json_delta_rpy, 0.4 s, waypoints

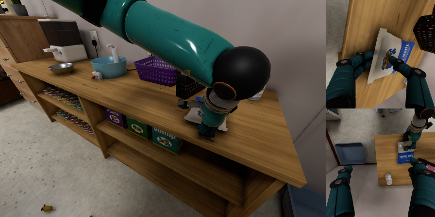R 514 -108 332, 0 0 -100, 0 100 0, 126, tips 0 -75 146, 12 74 147, -12 74 147. L 496 87 26, 55 19 -81, 77 25 58, 33, tips 0 27 145, 12 -23 145, -12 -23 145. Camera 167 45 276, 71 42 -56, 51 -86 0

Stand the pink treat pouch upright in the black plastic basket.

{"right": {"position": {"x": 0.1, "y": 0.4, "z": -0.5}, "rotation": {"roll": 0.0, "pitch": 0.1, "yaw": 0.0}}, "left": {"position": {"x": 10.9, "y": 2.2, "z": -3.0}, "rotation": {"roll": 0.1, "pitch": -0.1, "yaw": 0.0}, "grip": 0.31, "thumb": {"thumb_x": 0.0, "thumb_y": -0.4, "thumb_z": 0.0}, "index": {"index_x": 0.0, "index_y": -5.0, "index_z": 2.0}, "middle": {"middle_x": 0.0, "middle_y": -6.0, "middle_z": 2.0}}}
